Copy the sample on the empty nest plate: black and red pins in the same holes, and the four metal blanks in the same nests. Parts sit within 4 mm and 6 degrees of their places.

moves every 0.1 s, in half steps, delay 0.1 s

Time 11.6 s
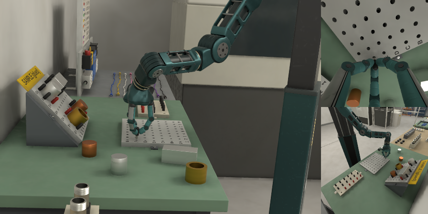C514 R487610613500600500558500418006t500490652i511506651m490506651e549541639

R500510500
R500510500
R500510500
R500508500
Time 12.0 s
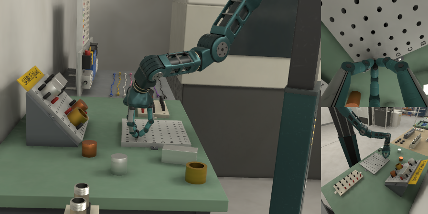C514 R487612613500600500558500418006t500490652i511506651m490506651e548540638

R500508500
R500510500
hold
Rt500514492i483489488m516490489
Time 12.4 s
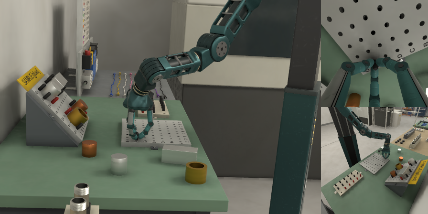C514 R487614613500600500558500418006t500490652i511506651m490506651e548540638

Rt500516491i480487486m518489487
Rt500518489i478486484m521487485
Rt500516491i481488487m518489488
Rt500506497i492495496m507496496
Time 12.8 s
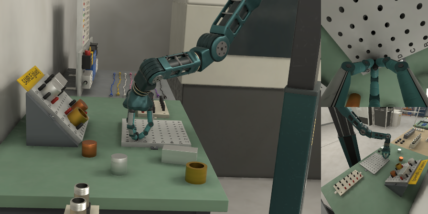C514 R487614613500600500558500418006t500490652i511506651m490506651e548540638

R500500500t500499500i501500500m499500500
Rt500499500m499501500
R500498500t500498500i501501500m499501500
R500494500t500498500i502501500m498501500
R500486500t500494500i504503500m496502500
R501464506t500493500i505503500m495503500
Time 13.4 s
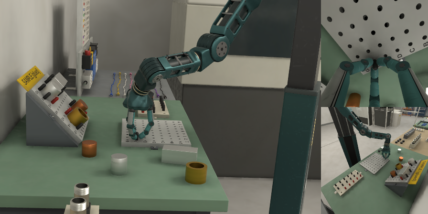C514 R487614613500600500558500418011t500487652i513508652m488507651e548540638

R504444516i503502501m496502501
R509454551
R514474589
R516490609
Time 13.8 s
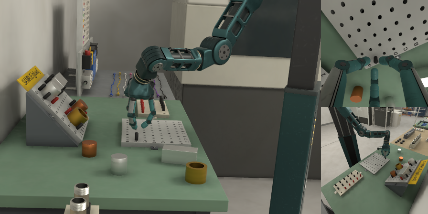C514 R488605618500600500558500418023t500480652i517510652m483510652e552544643

R517498613
R517502613
R516502611
R516500609
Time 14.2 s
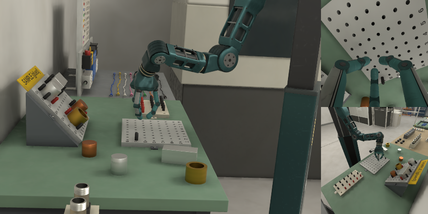C514 R491603643500600499558499418023t500480652i517510653m483510652e561552657

R516500611
R516500611
R516500611
R518500609
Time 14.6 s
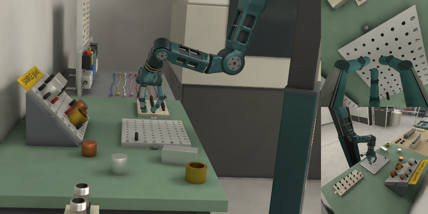C514 R495603667500600499558499418023t500480652i517510653m483510652e569555666

R518500609
R516500609
R516504609
R514522591
